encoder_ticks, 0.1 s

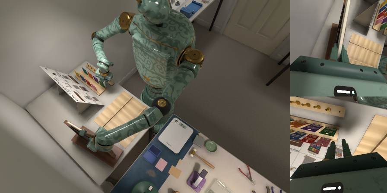R joints 35 50 -55 129 88 -128 81, 350 -242 115, 14 -13 -98, -44 88 -18, 22. L joints 90 14 -84 33 139 -83 141, 670 97 275, 14 -58 -81, -97 -23 0, 8. Torso joints 377. Base. Camera 668 477 1156, -36 -34 -87, -68 73 0
2450,2613,1420,3517,3046,592,2975,22,3077,2203,1090,2429,3631,1105,3651,8,377,0,0,2048

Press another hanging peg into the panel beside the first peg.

2448,2686,1437,3507,3170,614,2959,22,3068,2191,1091,2405,3631,1104,3636,0,377,0,0,2048
